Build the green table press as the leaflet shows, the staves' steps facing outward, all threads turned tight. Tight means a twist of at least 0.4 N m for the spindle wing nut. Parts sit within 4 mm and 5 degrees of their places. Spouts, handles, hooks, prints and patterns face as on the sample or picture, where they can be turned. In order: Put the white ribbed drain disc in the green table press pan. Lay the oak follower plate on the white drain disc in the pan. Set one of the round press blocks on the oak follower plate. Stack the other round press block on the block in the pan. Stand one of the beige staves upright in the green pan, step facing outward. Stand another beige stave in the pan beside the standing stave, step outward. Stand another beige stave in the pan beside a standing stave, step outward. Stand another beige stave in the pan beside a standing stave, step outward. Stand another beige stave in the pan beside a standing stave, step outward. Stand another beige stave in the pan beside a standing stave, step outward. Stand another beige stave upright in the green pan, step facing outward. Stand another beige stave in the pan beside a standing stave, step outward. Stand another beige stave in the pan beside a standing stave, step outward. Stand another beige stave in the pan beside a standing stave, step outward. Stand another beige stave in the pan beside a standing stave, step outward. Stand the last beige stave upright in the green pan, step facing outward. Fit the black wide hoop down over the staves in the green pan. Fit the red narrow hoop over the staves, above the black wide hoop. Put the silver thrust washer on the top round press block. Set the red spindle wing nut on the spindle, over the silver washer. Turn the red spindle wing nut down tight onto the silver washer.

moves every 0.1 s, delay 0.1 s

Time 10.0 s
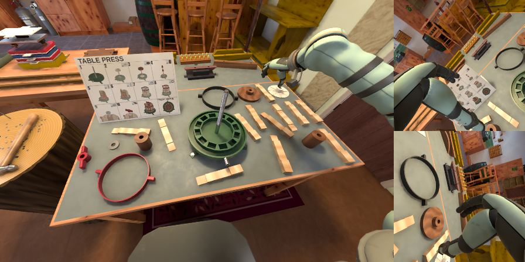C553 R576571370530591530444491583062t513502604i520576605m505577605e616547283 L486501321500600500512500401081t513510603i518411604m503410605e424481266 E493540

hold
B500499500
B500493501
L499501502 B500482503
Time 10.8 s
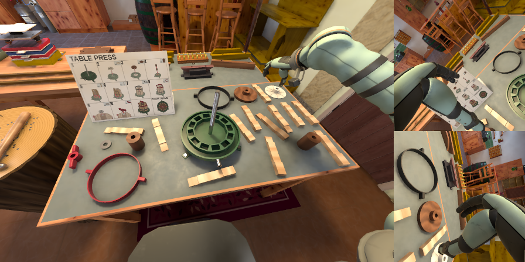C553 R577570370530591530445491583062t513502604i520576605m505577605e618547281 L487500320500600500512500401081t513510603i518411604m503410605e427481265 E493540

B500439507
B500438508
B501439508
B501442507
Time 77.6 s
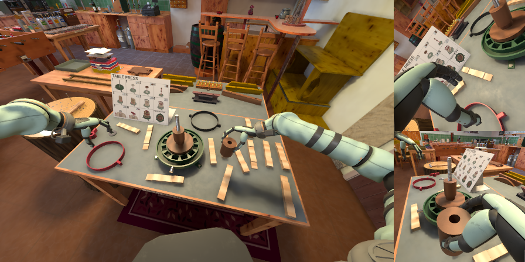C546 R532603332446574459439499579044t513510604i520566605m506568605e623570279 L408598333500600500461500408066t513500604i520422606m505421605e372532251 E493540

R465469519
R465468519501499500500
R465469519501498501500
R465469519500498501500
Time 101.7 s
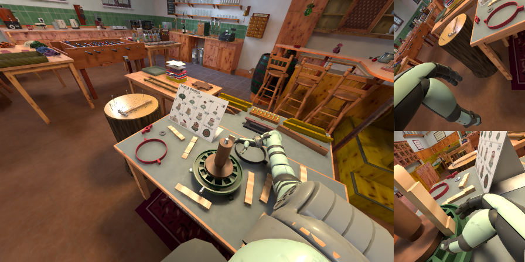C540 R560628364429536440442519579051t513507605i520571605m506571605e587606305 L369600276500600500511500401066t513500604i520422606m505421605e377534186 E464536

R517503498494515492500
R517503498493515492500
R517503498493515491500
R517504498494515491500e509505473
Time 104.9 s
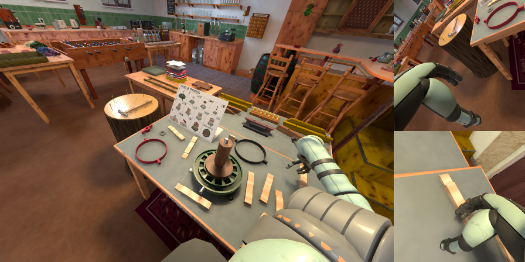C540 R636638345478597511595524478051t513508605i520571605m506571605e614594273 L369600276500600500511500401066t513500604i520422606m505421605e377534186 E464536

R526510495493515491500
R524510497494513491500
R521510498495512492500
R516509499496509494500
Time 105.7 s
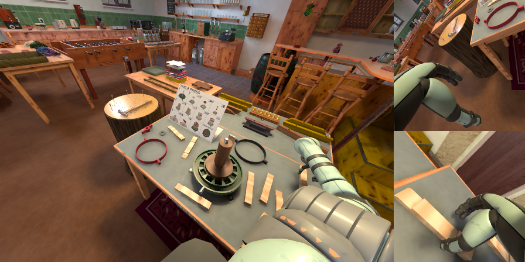C540 R653643340500600500584500446051t513508605i520571605m506571605e612592284 L369600276500600500511500401066t513500604i520422606m505421605e377534186 E464536

hold
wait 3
R501503502
hold
hold
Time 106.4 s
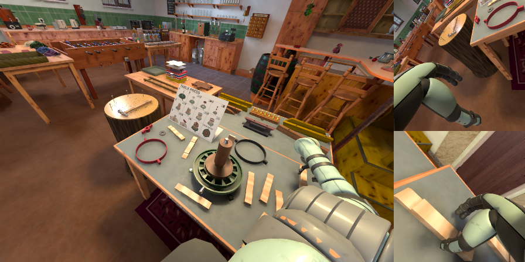C540 R653644340500600500584500446051t513508605i520571605m506571605e612592284 L369600276500600500511500401066t513500604i520422606m505421605e377534186 E464536

hold
R502507503t500504500i500495500m499495500
R503512503500500499500
R504514503m500495500
R503514503t500504500i500495500m500495500
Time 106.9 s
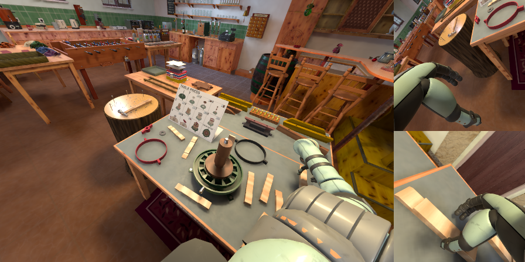C540 R653646340500600500584500446045t513510605i520567606m505568605e611593285 L369600276500600500511500401066t513500604i520422606m505421605e377534186 E464536

R501513503t500504500i500495500m500495500
R501512502i500495500m500495500
R501509502t500504500i500494500m500495500
R501505502t499505500i500494500m500495500
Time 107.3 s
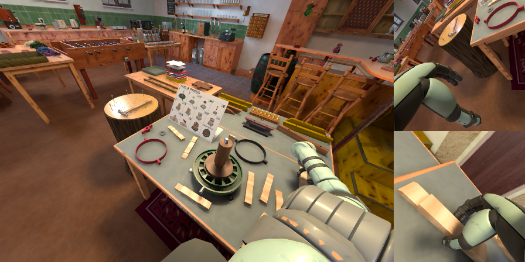C540 R654651341501600500584499446036t513514605i520562606m505562605e610594286 L369600276500600500511500401066t513500604i520422606m505421605e377534186 E464536

Ri500494500m500495500
Rt500506500i500494500m500495500
Rt500504500i500498500m500495500
Rt500503499i500498499m500499499
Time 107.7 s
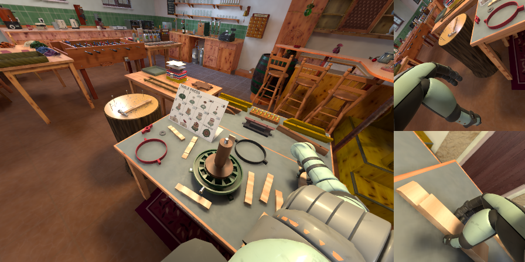C540 R654652341501600500584500446028t513516605i520556606m505557605e610594287 L369600276500600500511500401066t513500604i520422606m505421605e377534186 E464536

Rt500511497i499495498m500497498
R501504502t501520495i499491497m500493497
Rt502526493i499489497m499490497
R501502502m499490497
R500499502499499501500t502524493
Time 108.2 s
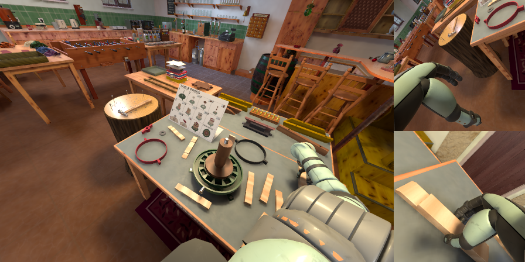C540 R654652341500600500584500446025t513517604i520555605m505555605e610594287 L369600276500600500511500401066t513500604i520422606m505421605e377534186 E464536

R499494503500499501500i498488496
R497489504501498501500m500490495
R493487505504496503500
R488488506506494505500
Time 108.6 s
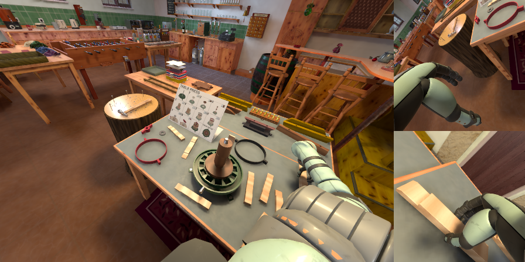C540 R652649341499600501585501448024t513518605i520555605m505556605e611594285 L369600276500600500511500401066t513500604i520422606m505421605e377534186 E464536

R484490507508492507500
R480493509510490509500
R478494510511489510500
R477494509511489510500
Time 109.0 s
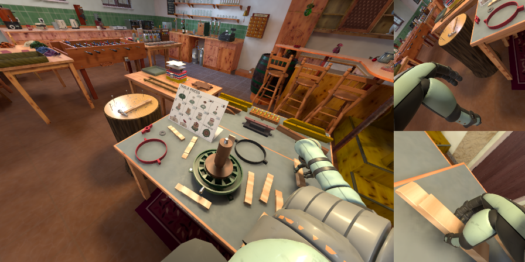C540 R645643344488598513590516460024t513518605i520555605m505556605e613594278 L369600276500600500511500401066t513500604i520422606m505421605e377534186 E464536

R477493508511489510500
R477493508511488510500
R478494508511488509500
R478493508512489509500
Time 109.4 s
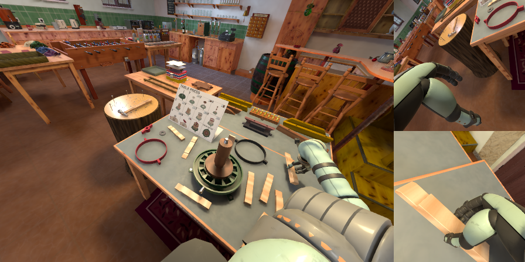C540 R633640348471592525592534480024t513518605i520555605m505556605e613596270 L369600276500600500511500401066t513500604i520422606m505421605e377534186 E464536

R478493508512489510500
R478493507511488510500
R478493506511488510500
R479493506511489510500
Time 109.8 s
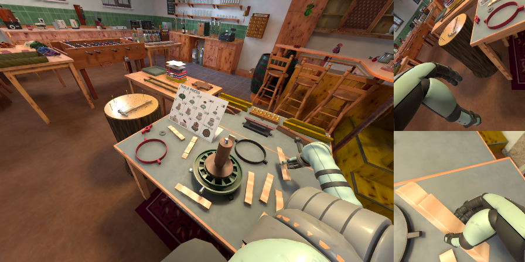C540 R623636351453581534587548504024t513518605i520555605m505556605e610599264 L369600276500600500511500401066t513500604i520422606m505421605e377534186 E464536

R479493506511489509500
R479493506512488509500
R479494506512488509500
R480493505511489509500
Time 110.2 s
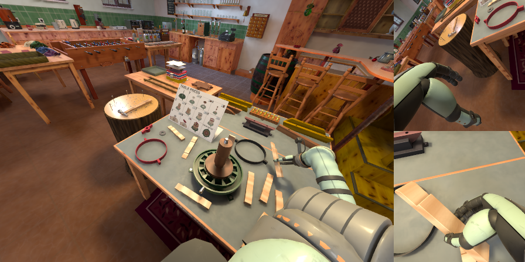C540 R612631353436567538577557529024t513518605i520555605m505556605e607603260 L369600276500600500511500401066t513500604i520422606m505421605e377534186 E464536

R480493505511489510500
R480494505512488510500t503522493m499490496e487511491
R482494504512488509500e487511493
R481494504511489509500e489509494
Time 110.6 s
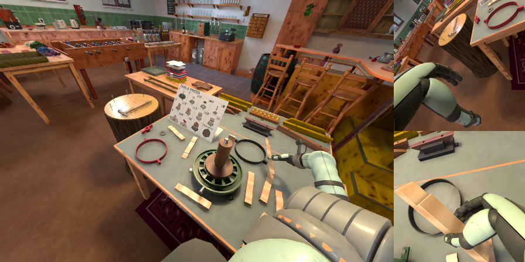C540 R602627354421551535562559552024t513518605i520555605m505556605e603608259 L369600276500600500511500401066t513500604i520422606m505421605e377534186 E464536

R481494504511489509500e490509495
R482494504511488509500e490508497
R483495503511488509500e490508499
R483495503511488509500
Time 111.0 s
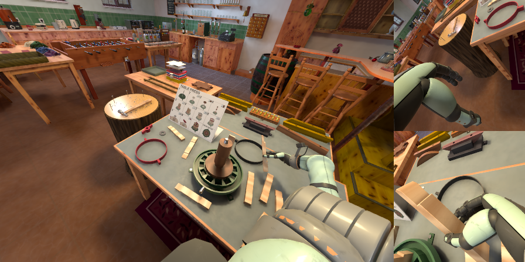C540 R593624355410533528543556571024t513518604i520555605m505556605e598612260 L369600276500600500511500401066t513500604i520422606m505421605e377534186 E464536

R483495504512488509500
R483495504512488509500
R484495503511489509500
R484495503511489509500
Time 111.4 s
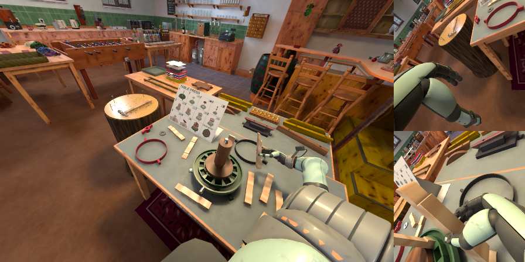C540 R585620356403517515521545587024t513518604i520555605m505556605e594615264 L369600276500600500511500401066t513500604i520422606m505421605e377534186 E464536

R485496503511488509500
R485497504511488509500
R485497504511488509500
R485497504512488509500e490505511
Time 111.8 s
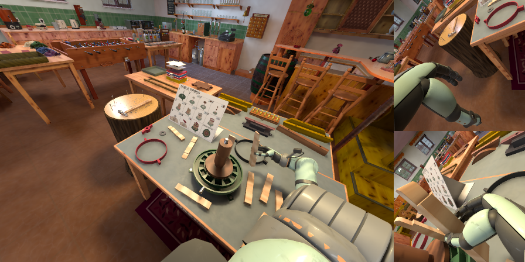C540 R578617356400502499499531595024t513518604i520555605m505556605e591617270 L369600276500600500511500401066t513500604i520422606m505421605e377534186 E464536

R485497504512489509500
R486498504511489508500
R486498503511488508500
R486498503511489508500
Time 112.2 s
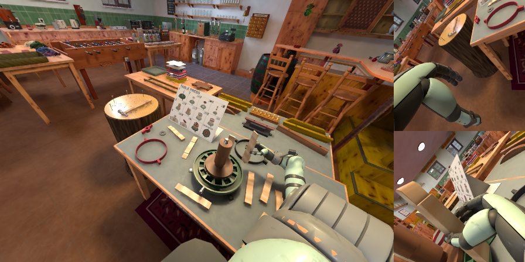C540 R571615356402490480479511597024t513518604i520555605m505556605e588618278 L369600276500600500511500401066t513500604i520422606m505421605e377534186 E464536

R486501503509490507500
R486503501507492506500
R486504500505495504500
R488506499503497502500
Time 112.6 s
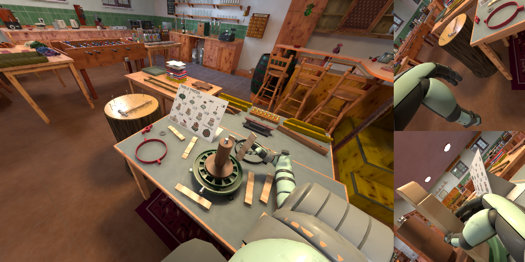C540 R565614355408484464464494593024t513518604i520555605m505556605e585618286 L369600276500600500511500401066t513500604i520422606m505421605e377534186 E464536

R491505499
R495505499
R498504500500500500500
hold
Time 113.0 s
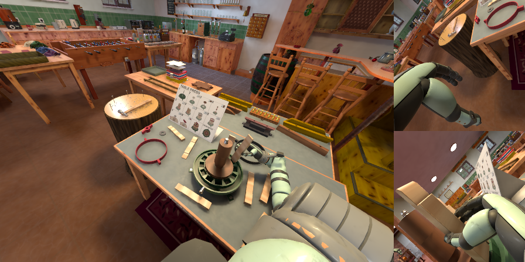C540 R560616354410483461462491592024t513518604i520555605m505556605e582619285 L369600276500600500511500401066t513500604i520422606m505421605e377534186 E464536

hold
R499501503
R497501503499500501500
R497502502498500502500
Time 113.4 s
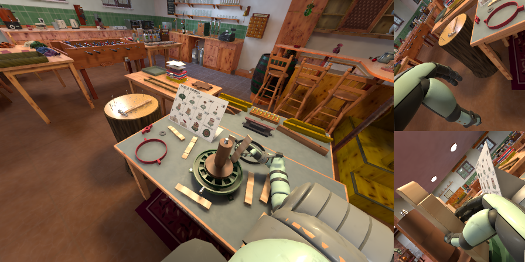C540 R560616354410483461462490592024t513518604i520555605m505556605e582619285 L369600276500600500511500401066t513500604i520422606m505421605e377534186 E464536

R497503502498500501500
R498505502
R500507501
R504506499
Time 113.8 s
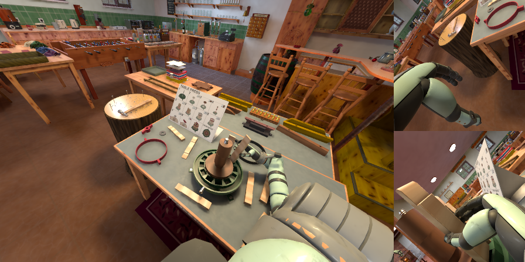C540 R558617354410481461462492592024t513518604i520555605m505556605e581620285 L369600276500600500511500401066t513500604i520422606m505421605e377534186 E464536

R507503498
R502503500499499496500e500502491
R495505502499499491500
R491506504499500488500
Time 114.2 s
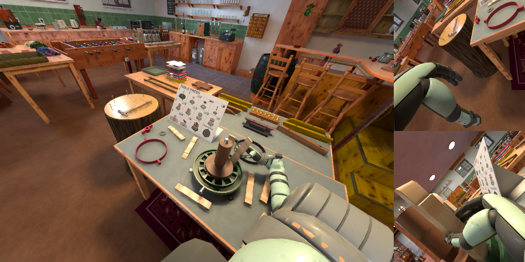C540 R559619353409485461461494592024t512518604i520555605m505556605e581620285 L369600276500600500511500401066t513500604i520422606m505421605e377534186 E464536

R489505505498500487500
R493503504499500491500
Ri498487496m500490497
hold
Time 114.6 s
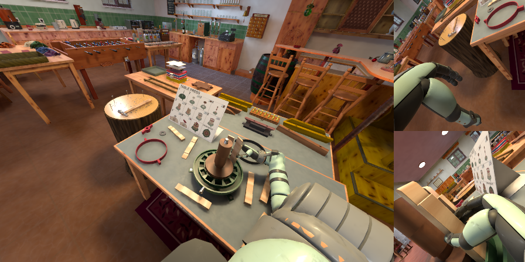C540 R555621354408498461461501592024t513518604i520555605m505556605e581620284 L369600276500600500511500401066t513500604i520422606m505421605e377534186 E464536

hold
hold
hold
R500501501
hold
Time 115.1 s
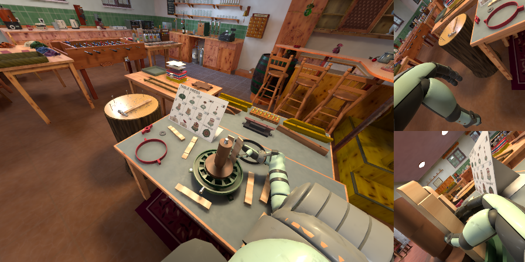C540 R555621354408498461461501592024t513518604i520555605m505555605e581620284 L369600276500600500511500401066t513500604i520422606m505421605e377534186 E464536

R500501502
hold
hold
R500507502t502517496i498490497m500493497 Lt500497500i500502500m500503500
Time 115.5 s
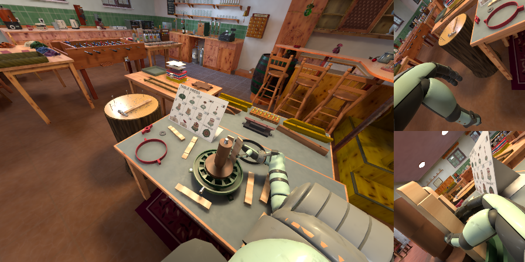C540 R555620354408498461461501592024t513518604i520555605m505555605e581620283 L369600276500600500511500401066t513500604i520422606m505421605e377534186 E464536

R500513502t501506499i499497499m500497499 L501501501t500495500i500504500m500505500
R500510502t500499500i500501500m500501500 Lt500495500
R501504502t500499500 Lt500495500i500504500m500505500
R504501503t500499500i500502500m500502500 L500502500500500501500t500496500i500504500
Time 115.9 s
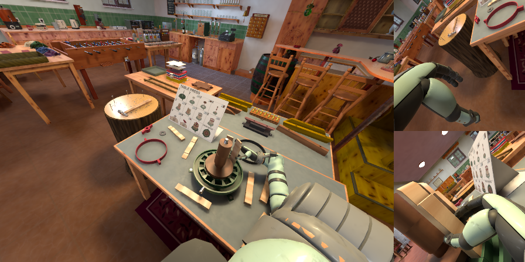C540 R555624354408498461461501592026t513517605i520556605m506556605e581620284 L369600276500600500511500401059t513496604i520425606m505425605e377534186 E464536

R508499505t500498500i500502500m500503500 L500504499500501502500t500496500i500501500m500502500
R511495508t500495500i500508500m500508500 L500505498500501502500t501487499i500505500m500506499
R513491511499500500500t500493500i500509500m500509500 L500505497500501502500t500497500i500501500m500502500
R513482515499500499500t500496500i500508500 L500508495499501503500t500502500m500499500
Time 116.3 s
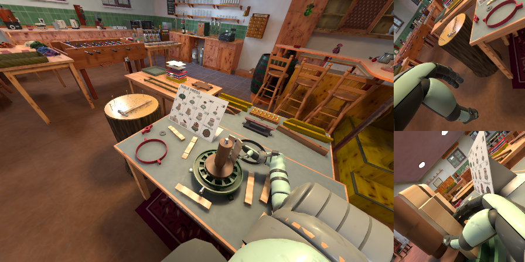C540 R558622355408498461461501592032t513514605i520559605m506560605e583619286 L369601275498600500510500400050t513491604i520428606m505429605e377535185 E464536

R511474517499500499500t500499500e510493505 L500511492499501504500m500498500
R506466517498501499500t500502500e509493504 L500513491500501504500
R502458516e510493502 L500514491500502504500
R499455512498501500500e511493499 L499515489500502505500
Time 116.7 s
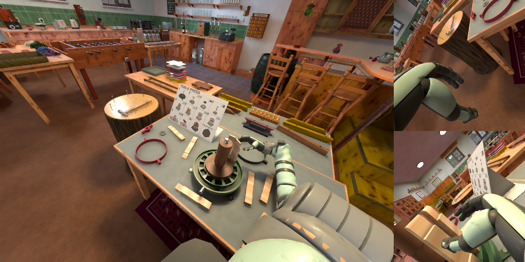C540 R562610361408499461461504592043t513511605i520567605m506567605e587614291 L368606271492600500508501400050t513492604i520429606m505429605e378535182 E464536

R496454507498501500500e511494496 L499517487500502505500
R492454501499501500500e510495493 L500518486499502505500
R489456495499501500500e510497491 L500518486499502505500
R486457490e509498490 L499516488500501505500
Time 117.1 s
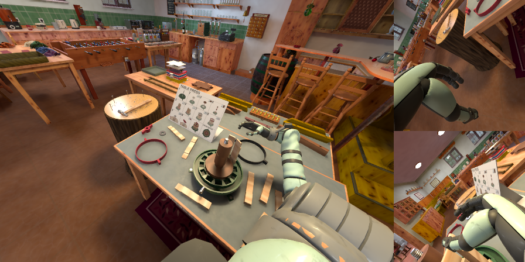C540 R560589364407499462462506592042t513512605i520567605m506567605e592610293 L368613264485599500505501400051t513492604i520429606m505429605e379537179 E464536

R483459487e507499490 L499514491500501504500
R480461485e505500491 L499513492499501503500
R479464484501499502500 L499513492499501503500
R480470486502498502500 L499510494
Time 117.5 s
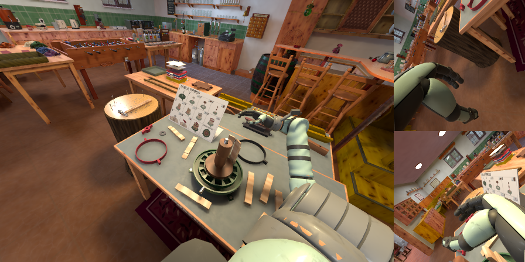C540 R552570358407499463463506593042t513512605i520567605m506567605e595609291 L367619259478598500503501400051t513492604i520429606m505429605e379538176 E464536

R482476490502498502500 L500507496500500501500
R487483494502499502500 L500505498500500501500
R492490497502499502500 L500504498
R497495500 L500503499
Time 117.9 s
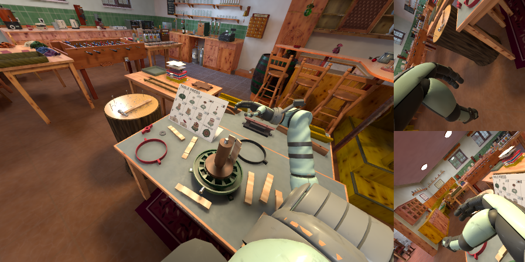C540 R544559352408499461461503592042t513512605i520567605m506567605e596608293 L366623256476597501502501400051t513492604i520429606m505429605e379539175 E464536

hold
R501501502 L501500502
hold
hold
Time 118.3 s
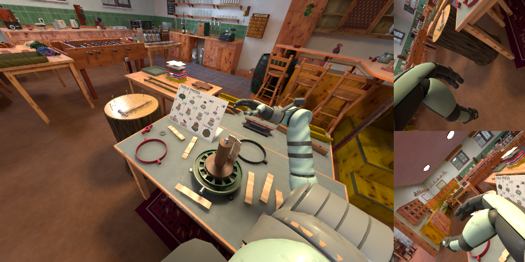C540 R543557351408498460460501592042t513512605i520567605m506567605e595608293 L366623256476597501502501400051t513492604i520429606m505429605e380539175 E464536

hold
hold
B500501497
B501503492
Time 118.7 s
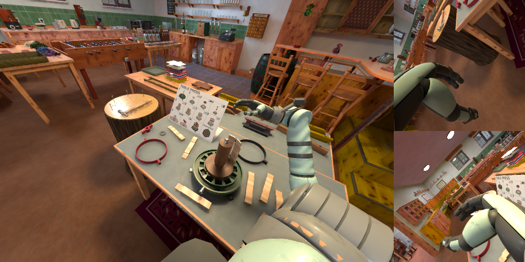C540 R543557351408498460460501592042t513512605i520567605m506567605e595608293 L366623256476597500502501400051t513492604i520429606m505429605e380539175 E464536

R500501502 B502504486
B502506481
B502508475
B503510469
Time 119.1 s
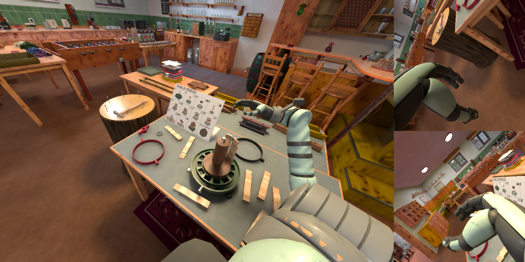C540 R543557351408498460460501592042t513512605i520567605m506567605e595608293 L366623256476597500502501400051t513492604i520429606m505429605e379539175 E464536

B504511464
B505512459
B506514453
B506516449
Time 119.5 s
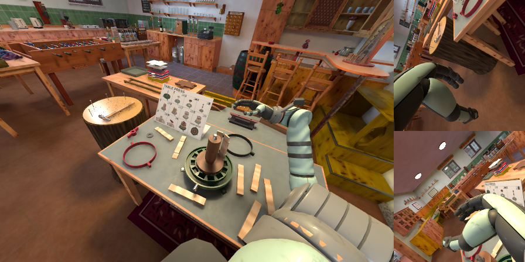C540 R543557351408498460460501592042t513512605i520567605m506567605e595608293 L366623256476597501502501400051t513492604i520429606m505429605e379539175 E464536

B506517445
B507518440
B507519436
B508520433
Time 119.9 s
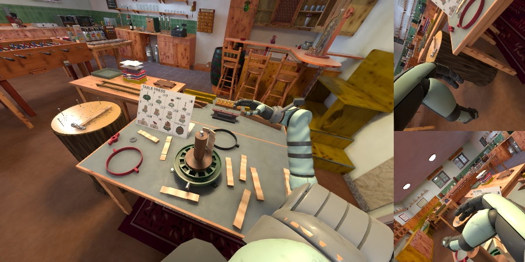C540 R543557351408498460460501592042t513512605i520567605m506567605e595608293 L366623256476597500502501400051t513492604i520429606m505429605e379539175 E464536

B508521430
B509523427
B509523424
B510523422
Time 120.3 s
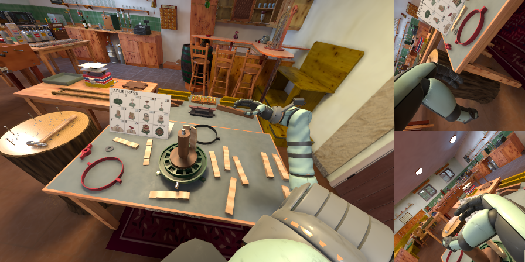C540 R543557351408498460460501592042t513512605i520567605m506567605e595608293 L366623256476597500502501400051t513492604i520429606m505429605e379539175 E464536

B510524420
B510525419
B510525418
B510525417
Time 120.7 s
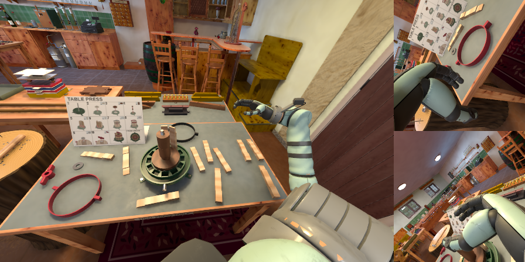C540 R543557351408498460460501592042t513512605i520567605m506567605e595608293 L366623256476597500502501400051t513492604i520429606m505429605e379539175 E464536

B510525417
B511525417
B512524418
B511524419
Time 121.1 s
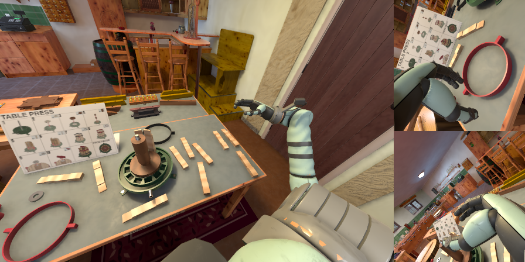C541 R543558350408498461461502592042t513512605i520567605m506567605e595607290 L366623254476597500502501400051t513492604i520429606m505429605e379539171 E464536

B509524420
B508524421
B508523423
B508523425
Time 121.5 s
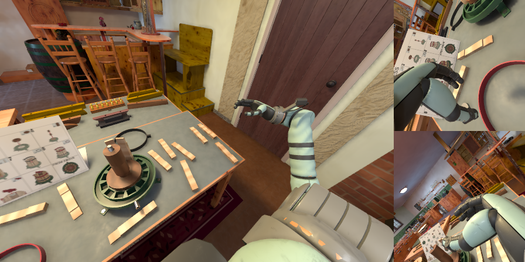C541 R543557348408498460460501592042t513512605i520567605m506567605e595607288 L366623252476597500502501400051t513492604i520429606m505429605e380538169 E464536

B509522428
B510520431
B509519435
B508519440
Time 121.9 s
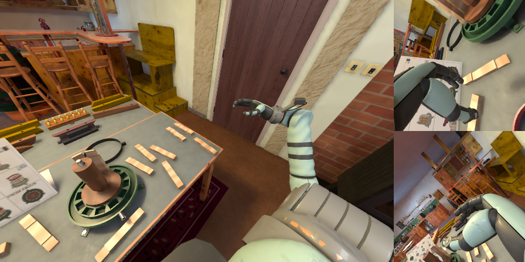C541 R540557349408497460460501592042t513512605i520567605m506567605e588608290 L362622253475597501502501400051t513492604i520429606m505429605e373539172 E464536

L494503500500500500500 B506518444
B505516448
B504514453
B504512458
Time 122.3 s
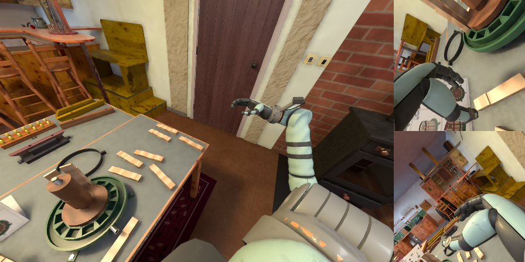C541 R540557348408498460460501592042t513512605i520567605m506567605e592608290 L363624253475597500502501400051t513492604i520429606m505429605e376539171 E464536

B504511463
B503510468
B503508474
B502506479
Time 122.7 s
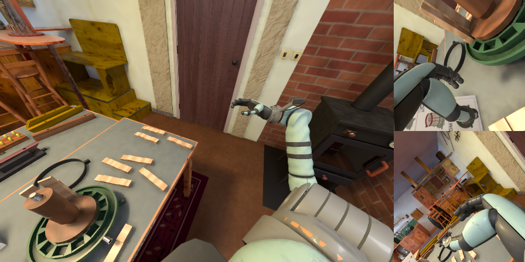C541 R539557348408498460460501592042t513512605i520567605m506567605e591608289 L362623253475597500502501400051t513492604i520429606m505429605e375539171 E464536

B501505485
B501503490
hold
hold
